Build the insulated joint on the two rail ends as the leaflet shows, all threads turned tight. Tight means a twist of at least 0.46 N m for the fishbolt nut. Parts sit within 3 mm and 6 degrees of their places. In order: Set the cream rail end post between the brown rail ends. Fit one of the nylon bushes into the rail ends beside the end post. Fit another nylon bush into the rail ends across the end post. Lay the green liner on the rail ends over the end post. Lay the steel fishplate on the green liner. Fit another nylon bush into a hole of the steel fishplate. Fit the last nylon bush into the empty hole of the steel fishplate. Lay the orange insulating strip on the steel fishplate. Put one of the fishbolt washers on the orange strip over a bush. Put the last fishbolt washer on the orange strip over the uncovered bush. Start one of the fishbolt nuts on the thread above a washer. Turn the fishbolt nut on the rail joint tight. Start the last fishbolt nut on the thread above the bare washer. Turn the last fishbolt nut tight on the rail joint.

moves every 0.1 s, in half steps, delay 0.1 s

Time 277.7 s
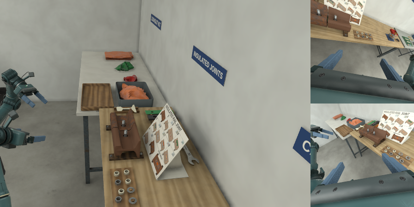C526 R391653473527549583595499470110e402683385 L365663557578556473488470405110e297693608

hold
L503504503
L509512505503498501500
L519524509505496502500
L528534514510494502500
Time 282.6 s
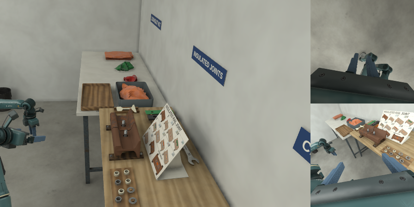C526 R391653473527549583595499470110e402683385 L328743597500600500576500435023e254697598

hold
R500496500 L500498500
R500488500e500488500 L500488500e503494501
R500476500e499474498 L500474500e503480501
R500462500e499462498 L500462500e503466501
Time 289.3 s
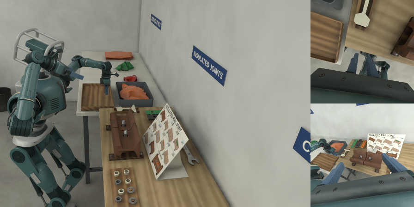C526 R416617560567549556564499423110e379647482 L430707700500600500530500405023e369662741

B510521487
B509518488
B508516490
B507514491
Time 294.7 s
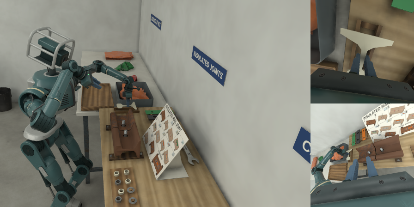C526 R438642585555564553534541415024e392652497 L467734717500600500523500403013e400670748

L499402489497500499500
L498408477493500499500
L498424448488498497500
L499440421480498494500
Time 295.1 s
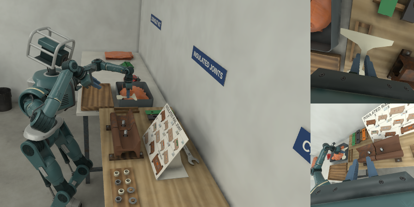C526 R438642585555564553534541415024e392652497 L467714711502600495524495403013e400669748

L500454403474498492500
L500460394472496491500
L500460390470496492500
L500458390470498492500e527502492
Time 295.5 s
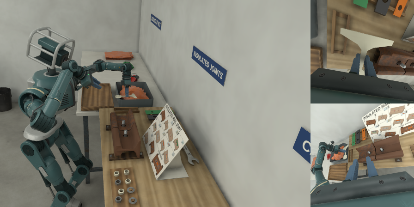C526 R438642585555564553534541415024e392652497 L467705688509597475526474407013e405671746

L500458390470498492500
L498456391469496490500
L498458391467496491500
L499456393467496491500
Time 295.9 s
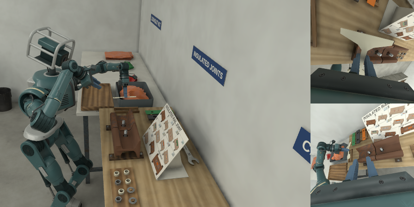C526 R438642585555564553534541415024e392652497 L467695664516588454525452416013e412672743

L499454393469496490500
L501452392468496488500
L499450393466496489500
R503502501 L498450395466498489500
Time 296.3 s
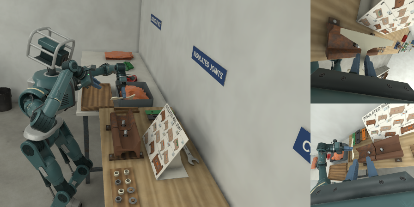C526 R438642585555564553534541415024e392652497 L467685641524573436523432431013e422675737

R508508507 L499450397466498489500
R515516513 L499450402466496489500
R523528522 L499454410467496491500
R532536532 L497458422472496491500e535508462
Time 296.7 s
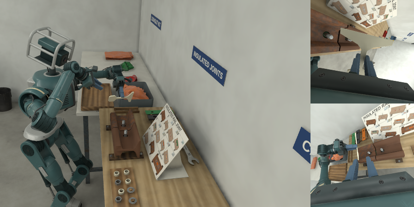C526 R441646588555564553534541415024e395653498 L467674619531553421518415450013e432678727

R532538532 L497468440477498493500
R529532529 L498474457484498494500
R521524521 L500486476490498498500
R516518515 L499494489
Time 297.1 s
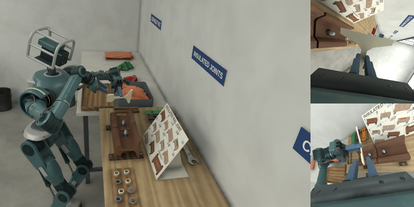C526 R447653594555564553534541415024e400655501 L467669609534541416515409462013e437679722

R508510507 L501498497
R503504503
hold
hold
hold
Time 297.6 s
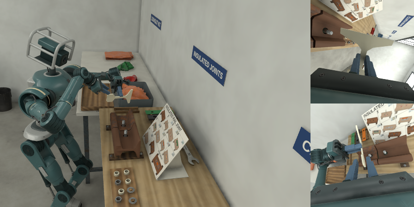C526 R448654595555564553534541415024e401656502 L467669608534541415515409462013e437679721

R502504504
R503508507
R506514513499500503500
R508516514
R511518515
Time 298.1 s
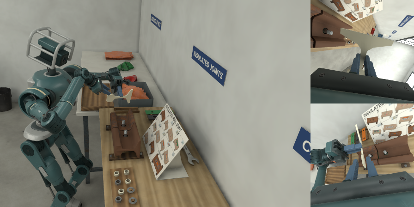C526 R449656597554565553534541415024e403656503 L467669609534541415515409462013e437679721

R513518514
R513516514
R512514512
R509512509
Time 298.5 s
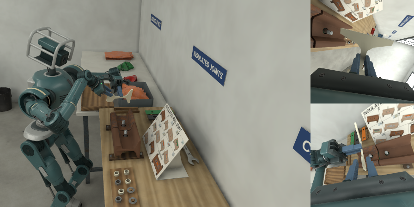C526 R452660600554565553534541415024e406658505 L467669609534541415515409462013e437679721

R507508506
hold
R501500502
R500500500500500500476
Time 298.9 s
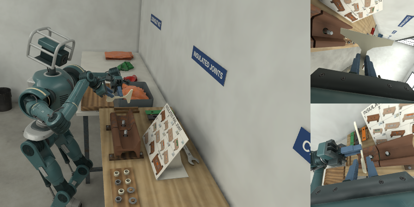C526 R453661601554565553534541415024e406658506 L467669609534541415515409462013e437679721

R500500500
hold
hold
hold
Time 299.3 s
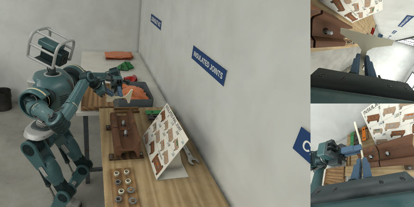C526 R453661601554565553534541415005e406658506 L467669609534541415515409462013e437679721

hold
hold
hold
L500500500500500500512
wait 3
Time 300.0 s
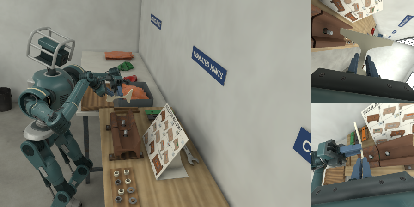C526 R453661601554565553534541415005e406658506 L467669609534541415515409462025e437679721

L498498505
L494494511
L489488525
L484482538
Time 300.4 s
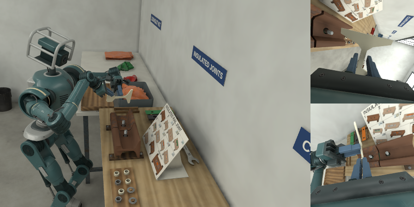C526 R453661601554565553534541415005e406658506 L466668610534541415516409462025e435678724

L485484549502500499500
L495490555505500498500
R501500502498502501500 L512508560514498496500
R503500503496502500500 L534530564522494494500
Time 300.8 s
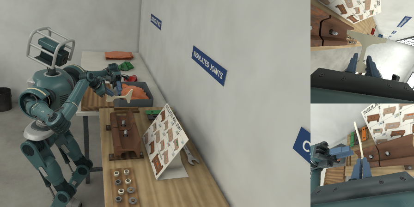C526 R453661601554565553534541415005e407658506 L464665621535543417514410460025e427676732

R507510506489504496500 L550546567527492492500
R513530509479508492500e518482520 L558554570532492492500
R517552514472510491500e526478532 L563558575533490491500
R519566518469510490500 L564558576533490491500
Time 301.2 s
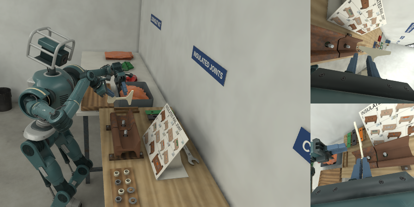C526 R455666602559569543531530410005e410654511 L475675636542557430512420442025e422675737

R518572516468512488500 L564556576531490490500
R517570514471512489500 L562554577531490490500
R511562510476508491500 L559554581532490492500
R505550506484506494500 L559554581532490492500
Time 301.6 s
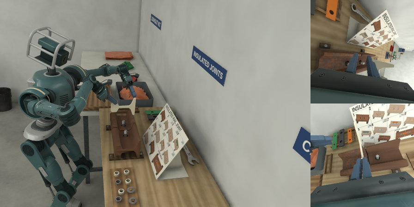C526 R459681606567571522525506403005e418654520 L488687654551569448512435425025e418675739

R503534503492504497500 L559552581531490490500
R503518501 L557552582531490490500
L555550582531490490500e496500502
R498502501 L555550582532490492500e500500500
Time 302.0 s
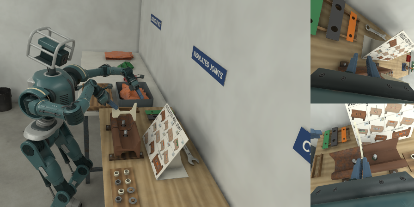C526 R460687606569571516522500403005e419655523 L500699672558575469514453413025e417676740

L554548583531492490500e498504501
R500500500 L554550583531492490500e503510497
L553550586532490492500e505510496
L552548584531490490500
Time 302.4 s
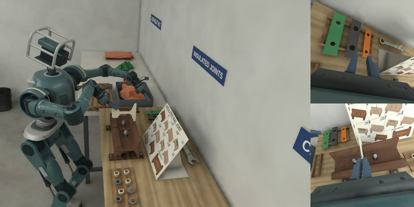C526 R460687606569571516523500403005e419655523 L512710690564576491518474405025e418677739

L551546582531490490500
L547546579529490491500
L539538566525492493500
L528526547517496494500
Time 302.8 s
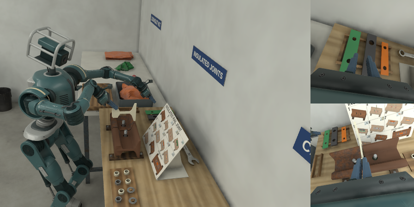C526 R460687606569571516523500403005e419655522 L522720708569572512523494403025e420681737

L516514526509498496500
L507506510504498498500
hold
hold
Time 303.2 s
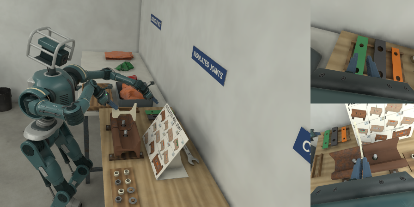C526 R460687606569571516523500403005e419655522 L525723713570569518525500403025e420682737

hold
R500504500
R501508502
R503510501498498501500
R503510501
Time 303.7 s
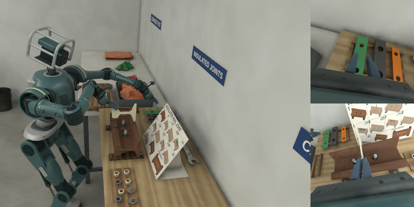C526 R460689607569571516523500403005e420656523 L525723713570569518525500403025e420682737

R503510501
R501510502
R501508502
R500508500
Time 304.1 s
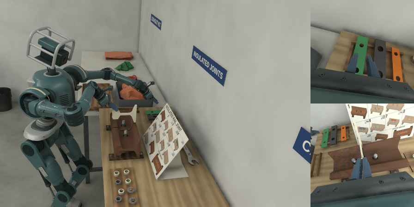C526 R460691607568571516523500403005e420657523 L525723713570569518525500403025e420681737

R500506500
R500506500
R500506500
R500506500
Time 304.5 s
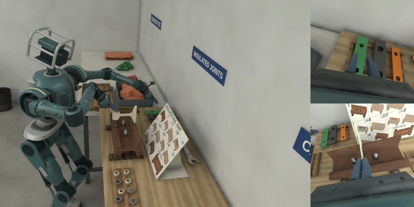C526 R460692607568571516523500403005e420658523 L525723713570569518525500403025e420681737

R500506500
R500508500
hold
R500502500
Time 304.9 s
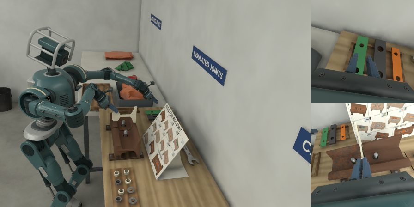C526 R460694607568571516523500403005e420659523 L525723713570569518525500403025e420681737

hold
hold
R500504500e499494503
R500510500
R500518500
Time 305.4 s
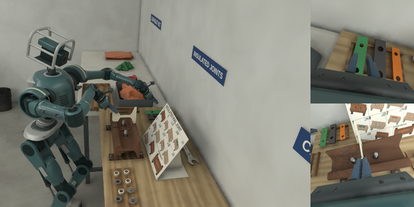C526 R460695607568571516523499403005e420658523 L525723713570569518525500403025e420682737

R499524498
R499530498
R500530500
R500526500
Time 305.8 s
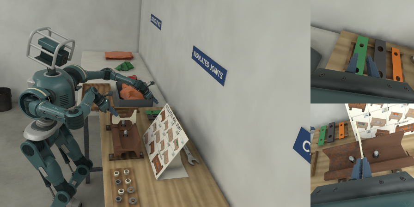C526 R460701607568571516523500403005e420662523 L525723713570569518525500403025e420682737

R498520501
R498514501
hold
R500502500
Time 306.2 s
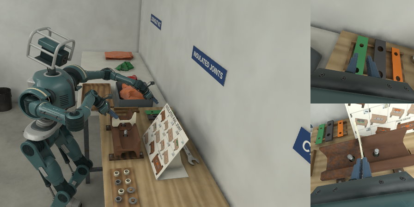C526 R460704607568571516523499403005e420664523 L525723713570569518525500403025e420682737

hold
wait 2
R503502501
R503504501502502499500
R500506500
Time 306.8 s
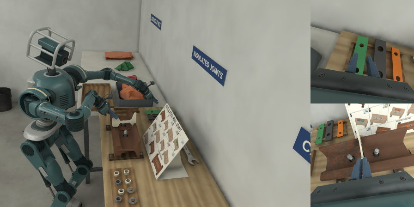C526 R460705607569571516523500403005e420665523 L525723713570569518525500403025e420682737

R500506500
R500506500
R500506500
R498506501
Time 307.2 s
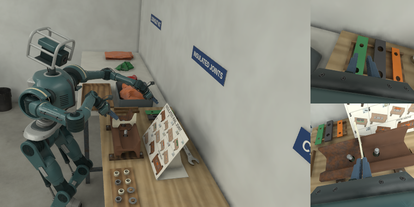C526 R460706607569571516523500403005e421666523 L525723713570569518525500403025e420682737

R498506501
R500508500
R502508499
hold
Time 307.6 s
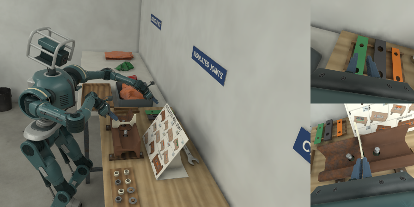C526 R460708607569571516523500403005e421667523 L525723713570569518525500403025e420682737

R500502500
hold
hold
R500506500498500501500
R500512500499500503500
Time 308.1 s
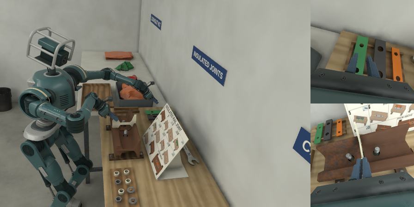C526 R460708607569571516523500403005e421667523 L525723713570569518525500403025e420682737

R500522500500500504500
R502532499500500504500
R504536500498500505500e502510505
R504534500497500508500
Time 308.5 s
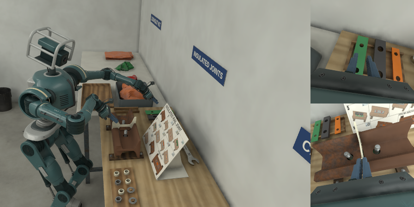C526 R461714607566573516523500403005e421670523 L525723713570569518525500403025e420682737

R503528501498500510500
R503524501497500512500
R503516501499500512500
R503508501499500507510
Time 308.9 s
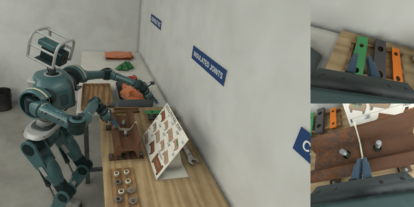C526 R461720607560579514523500403005e422671525 L525723713570569518525500403025e420682737

R503504501
hold
R500500500
hold
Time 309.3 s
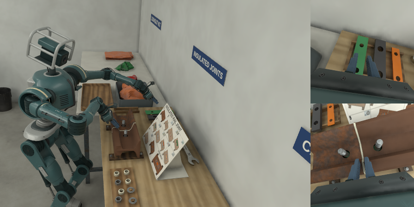C526 R462720607559580514523500403015e422671525 L525723713570569518525500403025e420682737

hold
hold
hold
R502488495
R505476487500502500526
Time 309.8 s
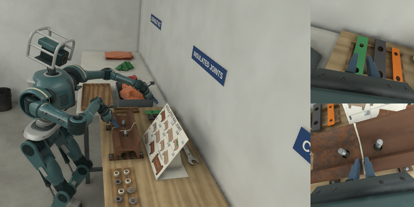C526 R462719607559580514523500403015e422671525 L525723713570569518525500403025e420682737

R513468466499506498500
R522466442499512498500
R531472418501516497500
R535482403500516496500e455486439
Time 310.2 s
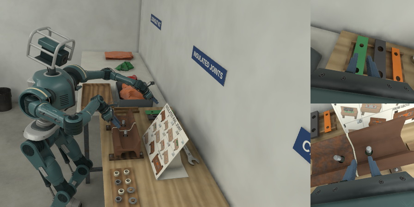C526 R466713595561579509515500401041e417667517 L525723713570569518525500403025e420682737

R536490396500518496500
R536494396500518496500
R536502396500518496500
R535508394498518496500
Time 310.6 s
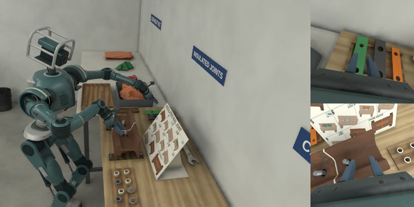C526 R474712573564577501502500400041e406667504 L525723713570569518525500403025e420681737

R533512395500518496500e455506464
R532512397500520496500e458500466
R530520398500518496500
R529530401500516496500
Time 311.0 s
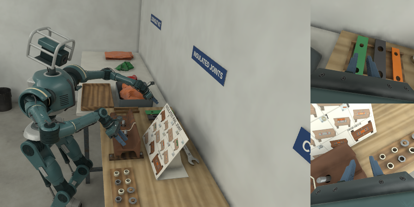C526 R481715550566575492488500401041e396668497 L525723713570569518525500403025e420682737

R526546409498516496500
R522558424498514496500
R514562445499510498500
R509560463499506498500
